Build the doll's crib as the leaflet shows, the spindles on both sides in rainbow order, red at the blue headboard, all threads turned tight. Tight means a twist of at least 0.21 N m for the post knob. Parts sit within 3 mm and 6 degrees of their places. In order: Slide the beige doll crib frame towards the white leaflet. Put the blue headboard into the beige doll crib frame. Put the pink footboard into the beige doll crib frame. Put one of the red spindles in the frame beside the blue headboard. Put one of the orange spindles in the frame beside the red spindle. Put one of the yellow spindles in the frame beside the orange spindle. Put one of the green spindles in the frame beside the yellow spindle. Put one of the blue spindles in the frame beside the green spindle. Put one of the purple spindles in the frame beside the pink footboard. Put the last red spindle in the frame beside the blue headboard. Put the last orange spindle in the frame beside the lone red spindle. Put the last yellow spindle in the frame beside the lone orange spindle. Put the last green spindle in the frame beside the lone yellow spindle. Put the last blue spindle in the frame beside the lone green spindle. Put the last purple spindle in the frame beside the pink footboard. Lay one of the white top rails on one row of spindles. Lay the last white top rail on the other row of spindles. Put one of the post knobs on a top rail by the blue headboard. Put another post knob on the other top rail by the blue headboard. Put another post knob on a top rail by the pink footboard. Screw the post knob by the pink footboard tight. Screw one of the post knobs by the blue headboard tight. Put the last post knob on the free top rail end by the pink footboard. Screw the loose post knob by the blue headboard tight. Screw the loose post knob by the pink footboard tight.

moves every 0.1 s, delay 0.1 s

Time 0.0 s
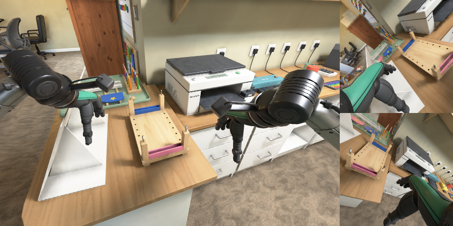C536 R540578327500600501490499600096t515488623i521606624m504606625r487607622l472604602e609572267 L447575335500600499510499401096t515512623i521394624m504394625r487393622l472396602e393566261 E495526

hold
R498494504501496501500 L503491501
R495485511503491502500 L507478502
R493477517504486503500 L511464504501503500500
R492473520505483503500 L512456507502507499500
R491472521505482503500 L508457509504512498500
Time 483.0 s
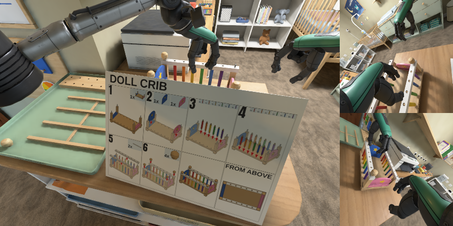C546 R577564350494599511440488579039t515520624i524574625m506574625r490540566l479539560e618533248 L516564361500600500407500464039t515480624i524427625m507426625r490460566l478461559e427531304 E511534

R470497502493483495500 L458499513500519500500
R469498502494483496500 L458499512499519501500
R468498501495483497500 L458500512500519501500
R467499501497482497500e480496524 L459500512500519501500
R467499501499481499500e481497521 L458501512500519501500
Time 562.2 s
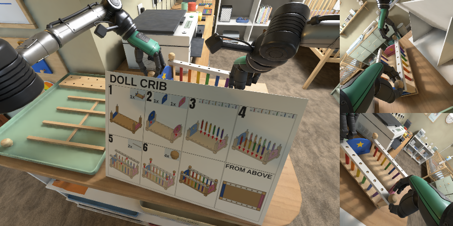C546 R544574340500600500519500598036t516522625i523572626m506572625r490541566l478539560e605514261 L480576372500600500402501522020t515471624i524436625m506436625r490457556l478458551e428534305 E511534

R500504500
hold
hold
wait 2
R500500500500501500500t499506500i500494500m500494500
Rt499511500i500488500m500489500
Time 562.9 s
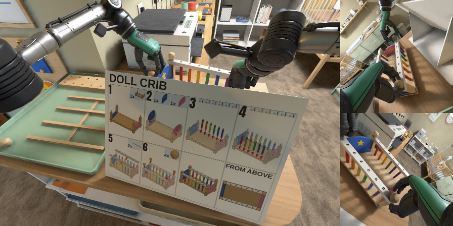C546 R544576340500600500519500598033t515523625i523571626m506571625r490541566l478539560e605515261 L480576372501600500402501522020t515471624i524436625m506436625r490457556l478458551e428534304 E511534

R500500499500502500500t500506499i500497499m500497499
R500499499500502500500t502517495i499493498m500493497r500500498l501501498
R500499500500502500500t503530488i498487495m499487494r500500497
Rt504537483i498482493m499482492l501500497
R500499500500501500500r500500497l500500497
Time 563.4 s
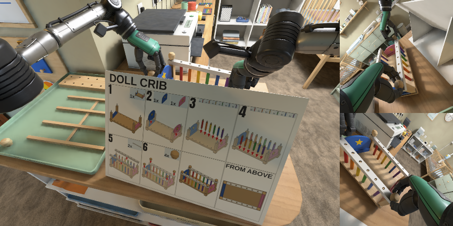C546 R544576340499600500522501598020t515530624i523564625m506565625r490541564l479540558e604515261 L480576372500600500402501522020t515471624i524436625m506436625r490457556l478458551e428534305 E511534

Rt505537483i497482494m500482492r500500497
Rt505537482i497483494r500500497l500500498
Rt504534485i497484495m499483493r500500497l501501498
Rt504530488i498487496m499486494l501501498
Rt503528489i498488496r500501497l500501498
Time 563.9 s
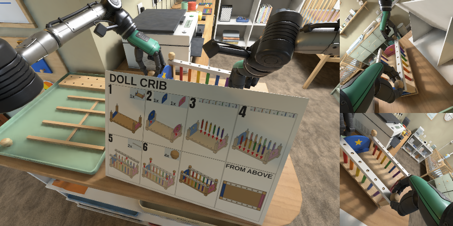C546 R544576340499600500522500598019t515530624i524563625m506565625r490540559l479540554e604515261 L480576372501600500402501522020t515471624i524436625m506436625r490457556l478458551e428534305 E511534

Rt504530487i498487495l500500498
R500499500500509500500t503527490i498488496m499487495l500501498
R500499501500525499500t503522492i498491497m499490496r499501498l500501499
R500500501500538499500t503524491i498490497m500488496e472491521
R500499501500543499500t506527490i497489496m500487495r499501499
